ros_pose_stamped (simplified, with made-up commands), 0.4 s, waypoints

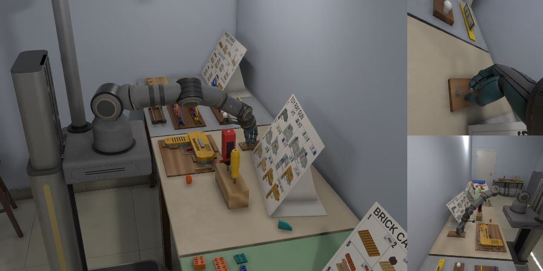R 617 197 23, 0 0 -100, 71 70 0, 18, tips 13 24 104, 20 55 105, 5 54 105. Base. Camera 91 -1343 901, 18 87 -46, 98 -21 -1
pose: {position: {x: 0.6166, y: 0.1973, z: 0.0228}, orientation: {x: 0.386, y: 0.923, z: -0.001, w: 0.000}}
gripper: {position: 0.0181}
thumb: {thumb_x: 0.0125, thumb_y: 0.0240, thumb_z: 0.1044}
index: {index_x: 0.0197, index_y: 0.0548, index_z: 0.1049}
middle: {middle_x: 0.0054, middle_y: 0.0545, middle_z: 0.1050}
base: {forward: 0.0000, left: 0.0000, turn_left: 0.000}

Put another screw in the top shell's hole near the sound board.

pose: {position: {x: 0.6166, y: 0.1979, z: 0.0226}, orientation: {x: 0.386, y: 0.923, z: -0.001, w: 0.000}}
gripper: {position: 0.0052}
thumb: {thumb_x: 0.0126, thumb_y: 0.0314, thumb_z: 0.1044}
index: {index_x: 0.0197, index_y: 0.0489, index_z: 0.1050}
middle: {middle_x: 0.0054, middle_y: 0.0472, middle_z: 0.1050}
base: {forward: 0.0000, left: 0.0002, turn_left: 0.000}
